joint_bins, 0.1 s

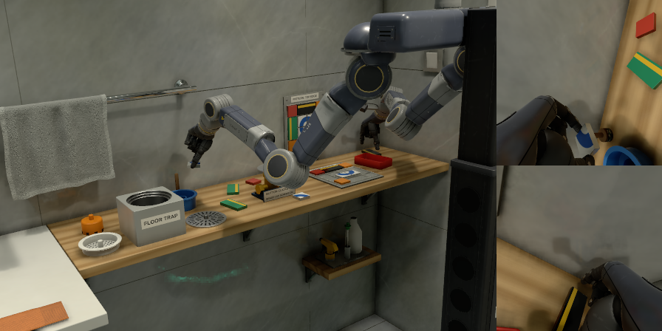R joints -6 50 53 60 -20 -62 -30, 643 -367 866, -1 0 -100, 98 -19 -1, 63, tips 15 -6 125, 15 100 125, 6 44 74, -10 40 66, -21 39 60. L joints 48 44 -37 77 30 -66 -47, 616 421 952, 23 43 -87, -88 48 0, 22, tips 15 -21 124, 15 -71 125, 7 -45 63, -10 -42 56, -22 -41 52. Torso joints 620. Base. Camera -811 1107 1400, 81 -50 -29, -54 -84 -5

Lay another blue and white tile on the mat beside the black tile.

130 128 128 126 128 129 127 167 128 128 128 128 128 128 128 128 128 128 128 128 128 128 128 125 124 125 139 130 122 126 16 128 128 128 128 128 128 128 128 128 128 128 128 128 128 128 128 128 128 128
